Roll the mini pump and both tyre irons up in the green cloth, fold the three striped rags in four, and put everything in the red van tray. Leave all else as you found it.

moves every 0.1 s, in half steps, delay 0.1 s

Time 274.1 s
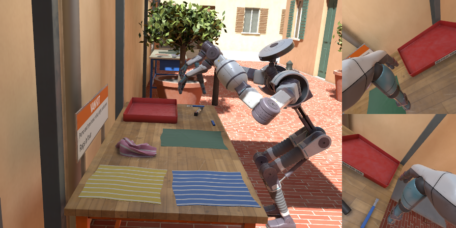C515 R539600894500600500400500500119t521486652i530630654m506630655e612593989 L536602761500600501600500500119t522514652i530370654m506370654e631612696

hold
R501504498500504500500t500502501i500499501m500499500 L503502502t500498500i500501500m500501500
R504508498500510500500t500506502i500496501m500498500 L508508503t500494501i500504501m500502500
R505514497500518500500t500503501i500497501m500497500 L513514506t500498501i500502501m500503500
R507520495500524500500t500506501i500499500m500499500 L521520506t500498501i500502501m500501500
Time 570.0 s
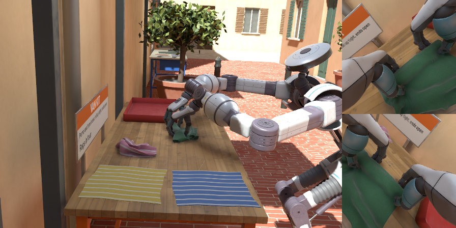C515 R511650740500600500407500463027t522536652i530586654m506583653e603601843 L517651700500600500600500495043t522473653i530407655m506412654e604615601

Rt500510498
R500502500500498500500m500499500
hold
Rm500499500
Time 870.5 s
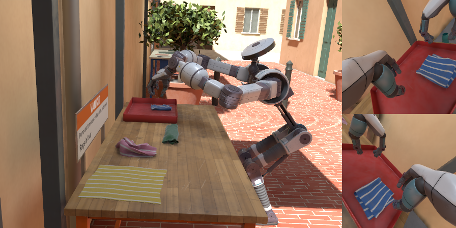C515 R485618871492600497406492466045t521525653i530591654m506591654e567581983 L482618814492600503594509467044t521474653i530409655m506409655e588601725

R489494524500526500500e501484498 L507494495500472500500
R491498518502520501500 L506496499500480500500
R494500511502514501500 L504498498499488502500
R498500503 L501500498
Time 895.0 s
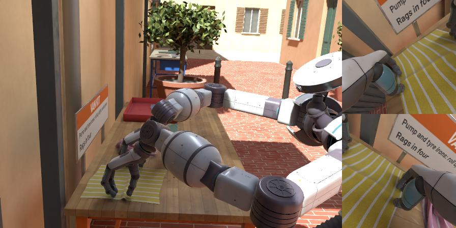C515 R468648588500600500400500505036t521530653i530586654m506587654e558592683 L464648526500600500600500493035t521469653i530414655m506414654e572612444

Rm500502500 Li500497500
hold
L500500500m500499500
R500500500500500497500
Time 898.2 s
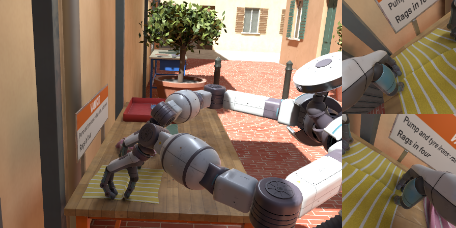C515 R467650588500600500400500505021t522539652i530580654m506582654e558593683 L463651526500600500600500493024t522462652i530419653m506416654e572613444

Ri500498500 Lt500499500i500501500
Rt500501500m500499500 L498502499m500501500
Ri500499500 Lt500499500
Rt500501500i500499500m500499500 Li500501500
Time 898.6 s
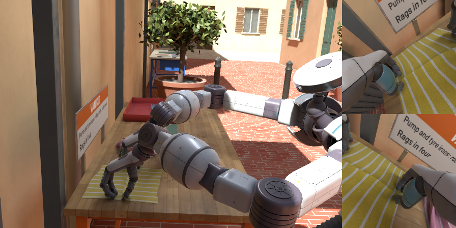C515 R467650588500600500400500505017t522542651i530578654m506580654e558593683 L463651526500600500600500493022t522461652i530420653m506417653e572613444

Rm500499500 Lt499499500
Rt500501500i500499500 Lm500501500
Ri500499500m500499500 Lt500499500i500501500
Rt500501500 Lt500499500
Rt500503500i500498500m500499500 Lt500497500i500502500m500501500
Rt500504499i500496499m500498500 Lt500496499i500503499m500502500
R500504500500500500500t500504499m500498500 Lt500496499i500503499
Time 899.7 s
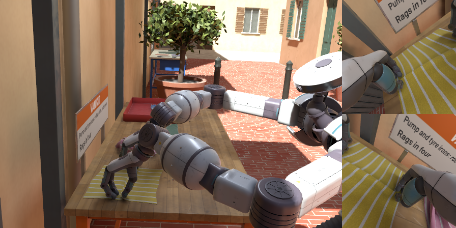C515 R467651588499600500400499505006t522548651i530573653m506575653e558593683 L463651526499600500600501493011t522454651i529425653m506421653e572613444

R503502500500500503500t500501500i500498500m500499500 L501502498500500503500
Rt500501500m500499500e502492501 Lt500498500i500502500
Rt500501500m500499500 L503502500t500498500i500502500m500502500
R500502500499500502500t500501500m500499500 L502502501499500502500
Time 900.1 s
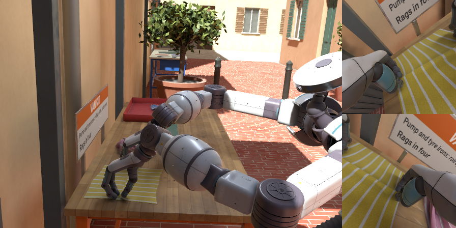C515 R467651588497600500400497505004t522549650i530572653m506575653e559592684 L463651526498600500600502493007t522452651i529427653m506423653e573613443

Rt500502500i500499500m500499500 L500502500500500503500t500498500i500502499m500502500
R500502500500500503500 L500502500i500503499
Ri500498500m500498500 L500502500t500498500m500501500
L500502500499500502500m500501500
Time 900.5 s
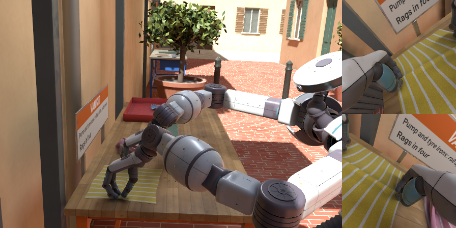C515 R468651588496600500400496505002t522550651i530572653m506574653e559593684 L464651526496600500600504493004t522451651i529429653m506425653e574614443

Rt500502499i500497499
Rm500499500 Lt500498500i500502500m500502500
hold
Rt500502500 Li500503500
Lt500497499i500504499m500502500
Rt500504499i500497499m500499500 Lt500495499i500505499
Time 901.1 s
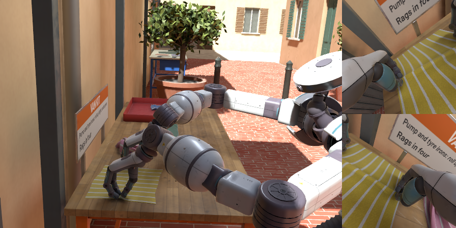C515 R468651588496600500400496505000t522551651i530571653m506571653e559593684 L464651526496600500600504493000t523449651i530430653m506428653e574614443

Rt500507498i500495499m500498500 Lt500493497i500506498m500503499
Lt500492497i500507498m500503499
Ri499494498m500498499 Lm500503499
Rt501506498m500498499
Ri500494498
hold
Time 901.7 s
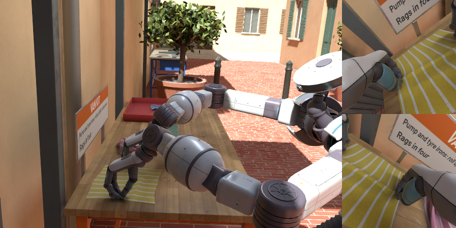C515 R468651588496600500400496505000t522553650i530570653m506569653e559593684 L464651526495600500600505494000t522448650i530431653m506430653e574614443

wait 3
R500500500 L500502500
R500496500 L500498500
R498492499 L499492502
R498488499m500499500 L499488502t501493498
R500484500 L499484502m500501500
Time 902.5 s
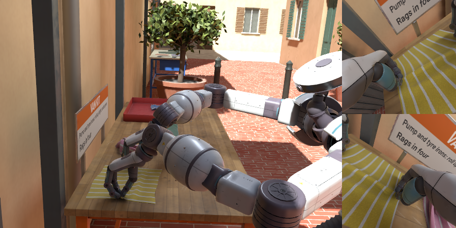C515 R467649587496600500400496505000t522553650i530569653m506569652e559592684 L464650526496600500600504493000t522446650i530432653m506431653e573613443

R500484500i499494498 L500484500i500505498
R500484500t501506498m500499500 L502484501t500509503i500497501m500498502
R500486500 L500484500t500505503i500500501m500501502e498486499
R500486500 L500484500i500501501m500502501
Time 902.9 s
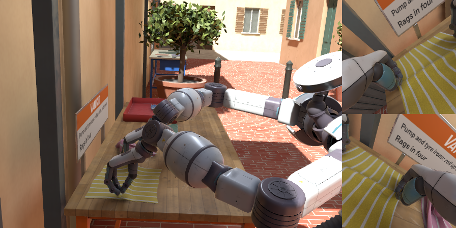C515 R467646587496600500400496505000t522553650i529569653m506568653e559591684 L464646526496600500600504493000t522449651i530431654m506430654e573611443

R500484500 L500484500t500498501i500503501m500505500
R501482498 L502484501t500497500i500504500
R501486498 L500488500i500501500m500501500
Lt501492498i500505498m500502499
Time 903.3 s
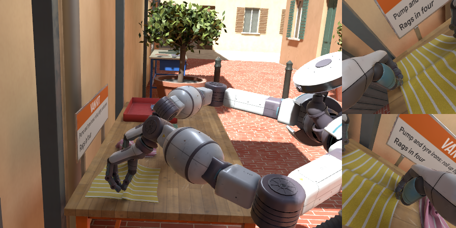C515 R468642587496600500400496505000t522553650i529569653m506568653e559590684 L464643526496600500600504493000t521450653i530433655m506435654e573610443

Lt501486495i499509496m500504498
Lt501489496i499508497
R500500500 L500500500t501498499i500503499m500500501
Lt501499500i500502500m500499501
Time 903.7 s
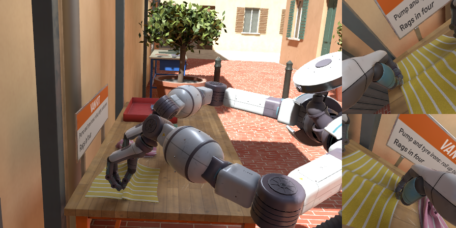C515 R468642587496600500400496505000t522553650i529569653m506568653e559590684 L464642526496600500600504493000t521448653i530434654m506436654e573610443

Lt501500500i500501500m500499500
Lt500501500i500501500m500499500
Lt500505500i500497500m500495500
L499500502500500497500t500505500i500495500m500494500
L500500503i500497500
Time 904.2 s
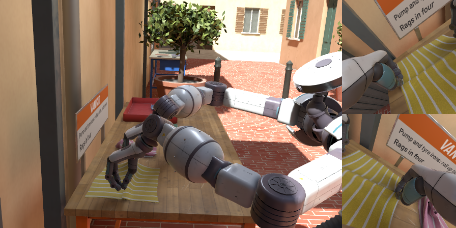C515 R468642587496600500400496505000t522553650i529569653m506568653e559590684 L464642526496600500600504493001t521452653i530431655m506432654e572609443

L500500503
L500502500501498498500t500504501i500497500m500497501
L500502500
Lt501504500i500497500m500496500
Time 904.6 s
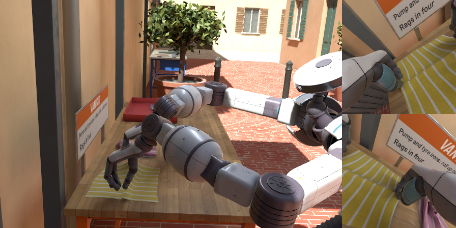C515 R468642587496600500400496505000t522553650i529569653m506568653e559590684 L464643526497600500600503494008t521456654i530428655m506428655e572609444

L500500503498500499500i500498500
L500500503500500497500i500498500
L499500502500498497500t500501500
Lt500503500i500497500m500497500
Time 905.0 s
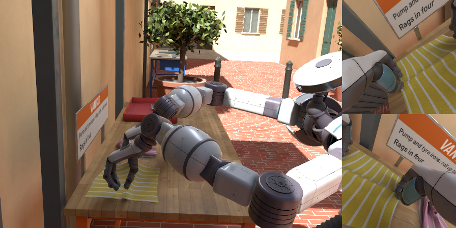C515 R468642587496600500400496505000t522553650i529569653m506568653e559590684 L464643527499600500600501495013t522458653i530425655m506425654e571609445

L500502500
L500502500501500498500t500503500i500497500m500497500
L500502500t500506500i500495500m500495500
L500506500t500508500i500492500m500492500
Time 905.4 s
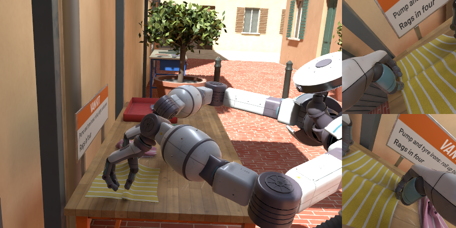C515 R468642587496600500400496505000t522553650i529569653m506568653e559590684 L464643527500600500600500495021t521463653i530421655m506421654e571609445

L500512500t500510500i500490500m500490500
L500516500t500511500i500489500m500489500
L500518500t500511500i500489500m500489500
L500522500t500508500
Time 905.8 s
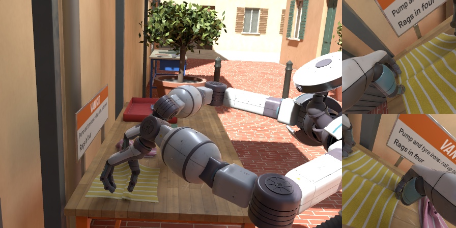C515 R468642587496600500400496505000t522553650i529569653m506568653e559590684 L464646527500600500600500495048t521476653i530408655m506408654e571611445

L500524500
L500522500
L500516500
L500510500
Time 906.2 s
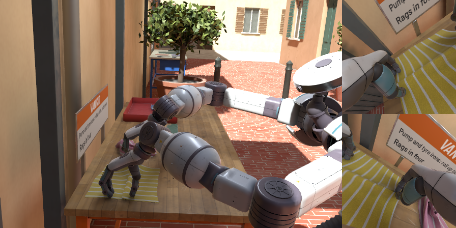C515 R468642587496600500400496505000t522553650i529569653m506568653e559590684 L464651527500600500600500495056t521480653i530404655m506404654e572613445

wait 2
Lt500499500
Lt500498500i500501500
Lt500494500i500503500m500501500
Lt501491499i500505499m500502500
Lt501491499i500505499m500503500
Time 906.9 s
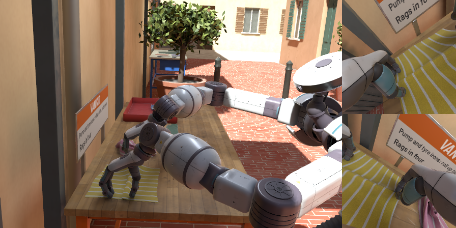C515 R468642587496600500400496505000t522553650i529569653m506568653e559590684 L464651527500600500600500495052t521477653i530405655m506404654e572613445

Lt501493499i500505500m500503500
Li500504500m500503500
Lt500496500i500504500m500503500
L498504499t500496500i500504500m500503500
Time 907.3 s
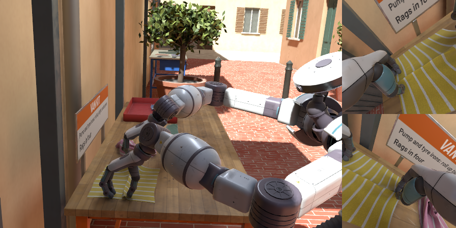C515 R468642587496600500400496505000t522553650i529569653m506568653e559590684 L464651527500600500600500495039t522469652i530411654m506408654e572613445

Lm500503500
L499504502t500497500i500504500m500503500
Lt500496500m500503500
L500504500498500499500i500504500m500503500
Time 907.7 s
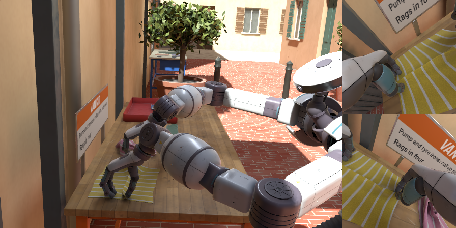C515 R468642587496600500400496505000t522553650i529569653m506568653e559590684 L463651527499600500600501495031t522465652i530415654m506412654e572613445

Lt500496500i500504500m500503500
Lt500497499i500504499m500503499
Lt500497499i500504499m500503499
L497504500t500497500m500503500
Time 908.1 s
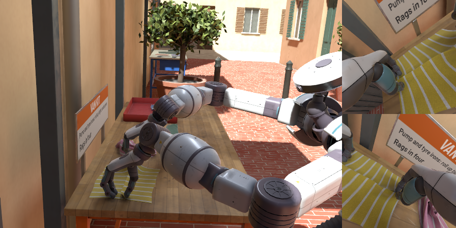C515 R468642587496600500400496505000t522553650i529569653m506568653e559590684 L463651527500600500600500495023t522461652i530419654m506416653e572613445

hold
hold
Lt500497499i500502500m500502500
Li500503500
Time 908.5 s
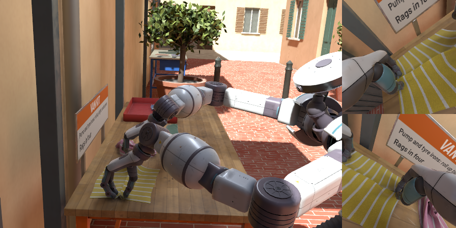C515 R468642587496600500400496505000t522553650i529569653m506568653e559590684 L463651527500600500600500495019t522459652i530421653m506419654e571613445

hold
Lt500498500m500501500
Li500502500
Lm500501500
Lt500498500i500502500m500501500
Lt500497500i500502500m500502500
Lt500496499i500503499m500502500
Lt500495499i500504499m500503500
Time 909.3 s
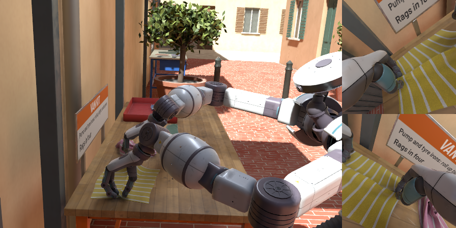C515 R468642587496600500400496505000t522553650i529569653m506568653e559590684 L463651527500600500600500495011t522455652i530425653m506422654e571613445

Lt500495498i500504499
L498502499500500503500t500496499
L497502500t500496499i500503499m500502499
L497502500500500503500
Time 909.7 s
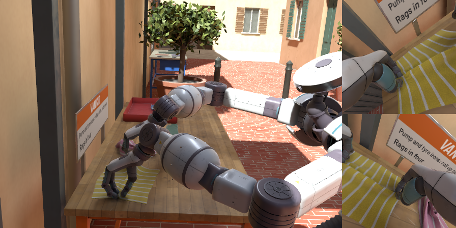C515 R468642587496600500400496505000t522553650i529569653m506568653e559590684 L463651527499600500600501495004t522451651i530428653m506425653e572614445

L497502500500500503500m500501500
L498502499499500504500i500502500
L498502499499500504500t500497499m500501500
L498502499500500503500i500503500e504496495
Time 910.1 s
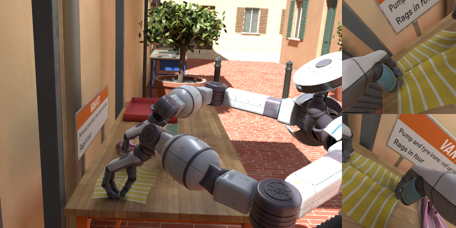C515 R468642587496600500400496505000t522553650i529569653m506568653e559590684 L462651527496600500600504495003t522451651i530429653m506426653e572614444

L498504499500500503500
L498504499500500503500t501497499m500501500
Lt501496499
L497504500m500501500
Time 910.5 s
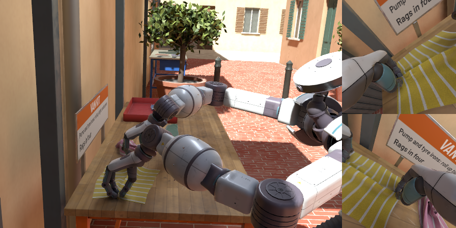C515 R468642587496600500400496505000t522553650i529569653m506568653e559589684 L462651527494600500600506495002t522450651i530429653m506427653e573614444

Li500503499
Lm500501500
L498504499
Lt501494498i500504498m500502499
Lt501492498i499506498
Lm500502499
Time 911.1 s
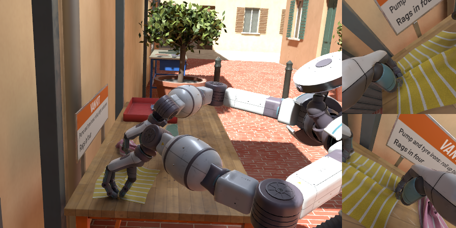C515 R468642587496600500400496505000t522553650i529569653m506568653e559589684 L462651527494600500600506495001t522450651i530430653m506428653e573614444

Lt501492498
Lt501491497m500502499
Li500507498m500503499
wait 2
Lm500502500
L498500499
L498496499
L500492500t501490497i500507498m500502499
L503484500
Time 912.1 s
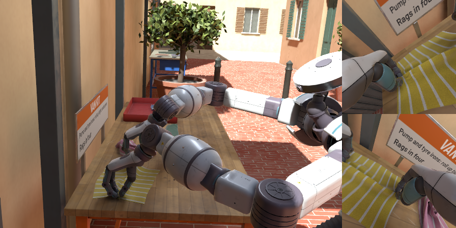C515 R468642587496600500400496505000t522553650i529569653m506568653e559589684 L462650527494600500600506495000t522449651i529430653m506429653e572613444

L503480500i500508497
L503482500m500502500
L502484501
L500482500
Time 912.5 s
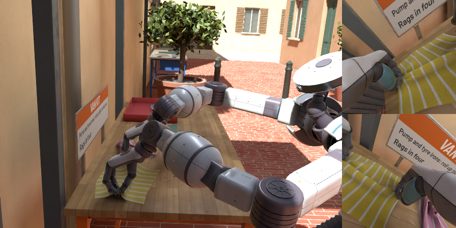C515 R468642587496600500400496505000t522553650i529569653m506568653e559589684 L463647527494600500600506495000t521448651i530430654m506430653e572612444

L500482500m500502499
L502482501t502490497
L502486501
L500490500i500509497
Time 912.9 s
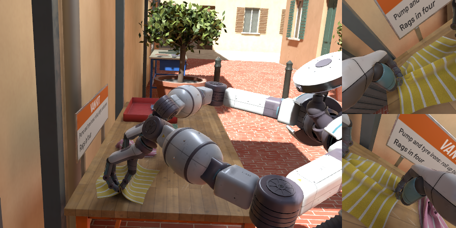C515 R468642587496600500400496505000t522553650i529569653m506568653e559589684 L463643527494600500600506495000t522448651i530430654m506431653e572611444

L500496500
L500498500
Lm500502500
hold
R500498500 Lt501490496
R500494500 L500494500i499510497
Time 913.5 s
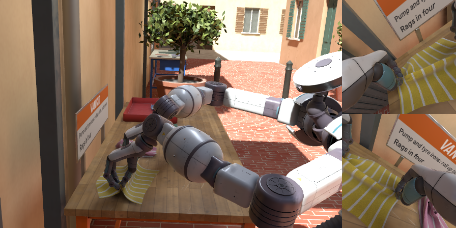C515 R468642587496600500400496505000t522553650i529569653m506568653e559589684 L463642527494600500600506495000t522448651i530430654m506432653e572610444

R499486502 L500486500e498486499
R497478500 L502478501
R496472502 L503472500500498500500t501489496
R496470502500498500500 L502468501
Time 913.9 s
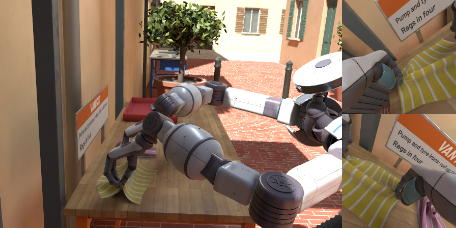C515 R467638587496600500400496505000t522553650i529569653m506568653e559588684 L463638527494600500600506495000t522449651i530430654m506432653e572608444

R496470502 L500470503m501501499
R496470502e503480500 L500470503
R496468502 L499470502
R496468502502498501500 L500468500500498500500
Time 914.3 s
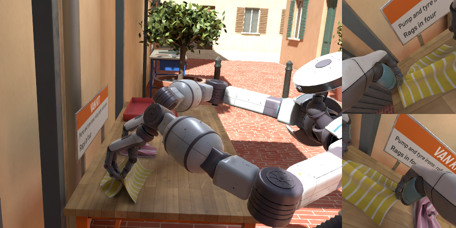C515 R466632588496600500400496504000t522553650i529569653m506568653e559584684 L463632527494600500600506496000t522448651i530430654m506432653e571605445

R496470502 L500470503
R495470503 L499470504
R495468503499500502500t501506498 L500470503
R496466505499498502500 L500466503500498500500e496478505
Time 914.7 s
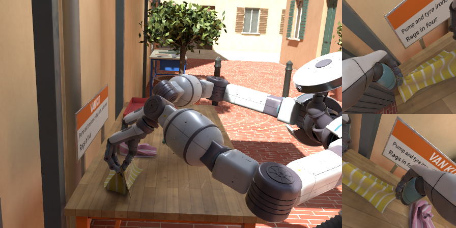C515 R465625588495600500400495503000t522553650i529569653m506567652e560582683 L463625528494600500600506497000t522448651i530430654m506432653e570602446

R498464503500498503500 L500462503
R498462503500498503500t501506498i500493498 L501460506500498503500
R495462503e503478500 L499462504
R493462505499498502500m500499500 L498462503499498502500
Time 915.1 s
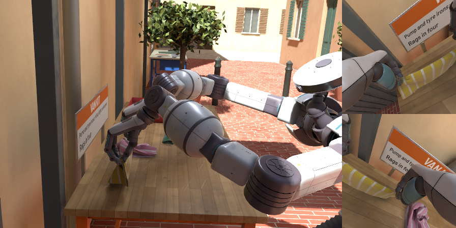C515 R465617589493600500400493502000t522554650i529569653m506567652e560578683 L463617529493600500600507498000t522448651i530430654m506432653e569598447

R495466503500498503500t501505498 L499466504499498502500
R496472505 L499472504500498503500
R495478503502498501500t500493503i500501501m500501502 L498478503
R492488504t500495503i500499501m500499502 L498488503500498500500
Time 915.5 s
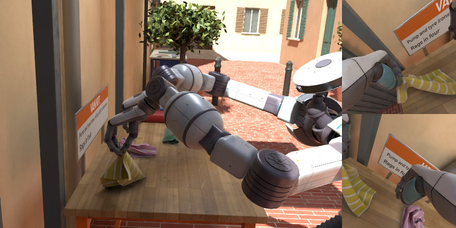C515 R463610590492600500400492501000t521554650i530568653m506567653e561576683 L463610529492600500600508500000t522448651i530430654m506432653e568595449

R492498504t500497503i500498501m500497501 L495498503
R489506504t500502501i500496500 L491506505
R485510503498500499500t501503499i500498499 L488512503
R489510501t501510497i500493498m500496499 L490512503
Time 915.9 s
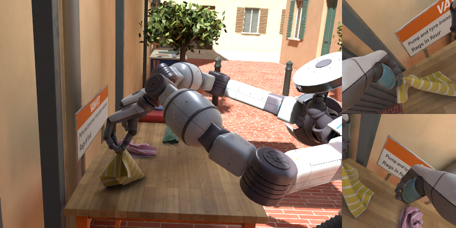C515 R461610591492600500400492500000t521550653i530566655m506564654e560577682 L461609530492600500600508500000t522448651i530430654m506432653e566595451

Rt502511496i500492497
Rt501503499i500497499m500499499
R502498501m500501500
R500500500
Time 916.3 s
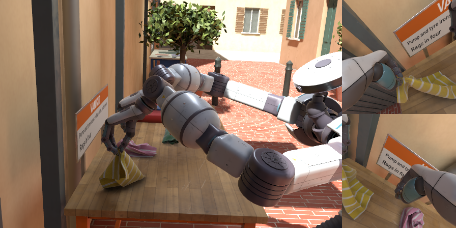C515 R460610591492600500400492500000t521552653i530566654m506563654e560577682 L460611531492600500600508500000t522448651i530430654m506432653e566596451

Rt500502499i500498499
Ri500498500
hold
L500500500
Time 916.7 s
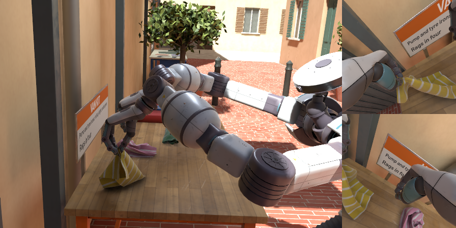C515 R460611591492600500400492500000t521551652i530566655m506564654e560577682 L460611531492600500600508500000t522448651i530430654m506432653e566596451

R503502500i500498499 L501502498
R507506495t501503500 L504506495
R512512491501502498500t501502500 L506512492500502500500
R516518487t501499500i500501500m500503500 L510516487
